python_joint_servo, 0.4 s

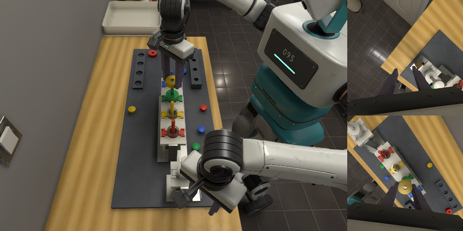R joints 116 27 -98 85 -67 97 -147, 481 -126 240, -1 0 -100, 41 -91 0, 46. L joints 120 36 -119 73 -64 88 59, 548 268 195, 0 0 -100, 47 -88 0, 50. Torso joints 392. Base. Camera 691 401 777, -23 -57 -79, -93 36 2
right.servo_j([2.019, 0.477, -1.703, 1.480, -1.172, 1.691, -2.568])
right.gripper.move(0.046)
left.servo_j([2.092, 0.621, -2.077, 1.282, -1.118, 1.529, 1.031])
left.gripper.move(0.050)
torso.move(0.392)
base.move(0.000, 0.000, 0.000)

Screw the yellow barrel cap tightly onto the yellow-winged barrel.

right.servo_j([1.963, 0.276, -1.662, 1.283, -1.209, 1.696, -2.816])
right.gripper.move(0.036)
left.servo_j([2.093, 0.620, -2.077, 1.283, -1.117, 1.529, 1.033])
